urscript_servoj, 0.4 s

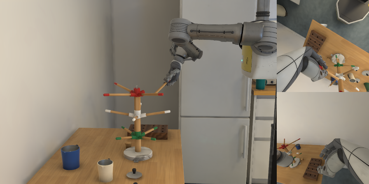R joints -28 86 31 111 -64 48 -159, 465 -400 488, 5 64 -77, 100 -9 -1, 30, tips 15 28 134, 25 73 136, 7 74 135, -11 43 72. L joints 98 11 -93 106 72 -99 7, 532 -64 356, 49 79 -37, -13 48 87, 2, tips 17 -39 134, 25 -56 134, 6 -59 135, -11 -47 60. Torso joints 901. Base. Camera 509 1682 647, 10 -98 -19, -99 -10 -2
servoj([-0.4857, 1.5005, 0.5365, 1.9392, -1.1217, 0.8383, -2.7746]) # right
rq_move(181) # right
set_thumb([0.015, 0.028, 0.134]) # right
set_index([0.025, 0.073, 0.136]) # right
set_middle([0.007, 0.074, 0.135]) # right
set_ring([-0.011, 0.043, 0.072]) # right
servoj([1.7050, 0.1913, -1.6312, 1.8504, 1.2553, -1.7280, 0.1238]) # left
rq_move(251) # left
set_thumb([0.017, -0.039, 0.134]) # left
set_index([0.025, -0.056, 0.134]) # left
set_middle([0.006, -0.059, 0.135]) # left
set_ring([-0.011, -0.047, 0.060]) # left
set_torso([0.901])
set_base([0.000, 0.000, 0.0000])

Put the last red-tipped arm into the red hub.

servoj([-0.4852, 1.4976, 0.5266, 1.9406, -1.1252, 0.8314, -2.7785]) # right
servoj([1.7534, 0.1454, -1.8389, 1.8291, 1.1851, -1.7827, 0.1523]) # left
rq_move(255) # left
set_thumb([0.015, -0.050, 0.130]) # left
set_index([0.025, -0.054, 0.133]) # left
set_middle([0.006, -0.050, 0.131]) # left
set_torso([0.905])
set_base([0.000, 0.000, 0.0003])
